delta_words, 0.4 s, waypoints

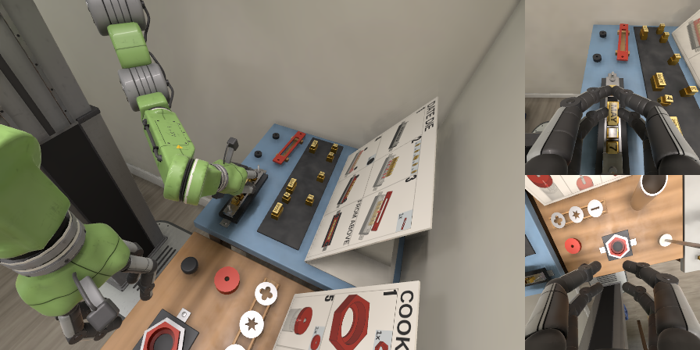R -188 374 117, 5 100 1, -64 4 -76, 30, tips 18 -23 147, 18 22 146, -18 22 146, -18 -23 147. L -37 489 464, 35 66 67, 89 0 -47, 0, tips 18 5 146, 18 -8 147, -18 -12 147, -18 15 146. Base. Camera 566, 1 72 69, 100 -2 0

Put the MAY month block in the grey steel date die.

R right 0 open 1i500501500m500501500r500500500 L right 1 away 1 tipnear 3 ccw 1 tipleft 1t500497498i500504498m500505498r500495498 B500500500
